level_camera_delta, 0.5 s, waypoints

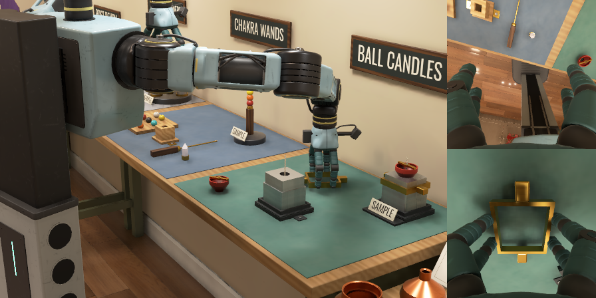R 246 617 1561, 1 100 1, 3 1 -100, 70, tips 18 -42 131, 19 44 131, -19 44 131, -19 -42 131. L -166 348 1759, 0 100 0, 73 0 -69, 112, tips 19 66 131, 19 -66 131, -19 -66 131, -19 66 131. Camera 643, 0 33 94, 100 1 0

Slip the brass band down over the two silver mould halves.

R448377434500556501485t500510499i500484500m500483499r500516499 L499500500500500500500
